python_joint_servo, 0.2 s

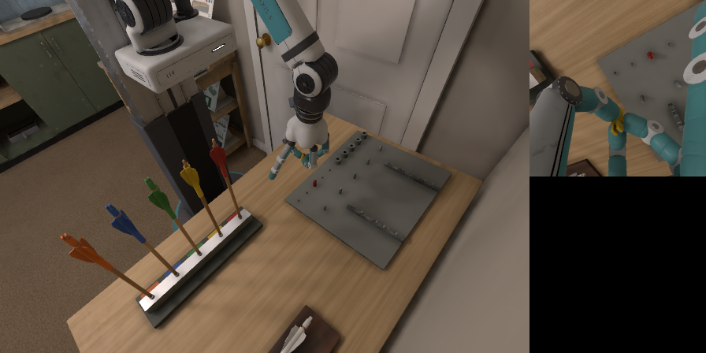R joints -5 42 101 -2 43 1, 574 38 182, -10 -4 -99, 99 9 -10, 8, tips 0 -11 132, 100 -32 140, 7 9 132, -8 10 132, -97 -31 142. Torso joints 829. Base. Camera 889 -358 718, -50 41 -76, 72 68 -11
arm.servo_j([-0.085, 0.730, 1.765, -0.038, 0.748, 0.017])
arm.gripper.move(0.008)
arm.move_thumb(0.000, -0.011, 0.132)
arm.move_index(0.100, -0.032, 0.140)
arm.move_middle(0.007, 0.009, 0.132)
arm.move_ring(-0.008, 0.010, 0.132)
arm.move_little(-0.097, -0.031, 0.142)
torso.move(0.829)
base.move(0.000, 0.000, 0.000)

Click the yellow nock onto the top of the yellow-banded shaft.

arm.servo_j([-0.006, 0.631, 1.788, -0.061, 0.832, -0.073])
arm.gripper.move(0.000)
arm.move_thumb(0.000, -0.006, 0.128)
arm.move_middle(0.004, 0.006, 0.129)
arm.move_ring(-0.005, 0.006, 0.129)
arm.move_little(-0.095, -0.030, 0.143)
